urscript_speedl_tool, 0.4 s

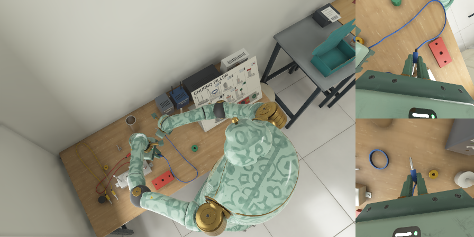R -168 1570 564, -20 97 13, 53 0 85, 12. L -183 1517 414, 36 93 -8, -18 -2 -98, 13. Base. Camera 1624, -5 92 38, 100 5 0

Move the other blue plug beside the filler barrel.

speedl(in_tool([0.158, 0.064, 0.111, -0.06, 0.09, 0.20]), a=5) # right
rq_move(255) # right
speedl(in_tool([-0.101, -0.087, 0.124, 0.09, -0.11, -0.24]), a=5) # left
rq_move(255) # left
set_base([0.000, 0.000, 0.000])
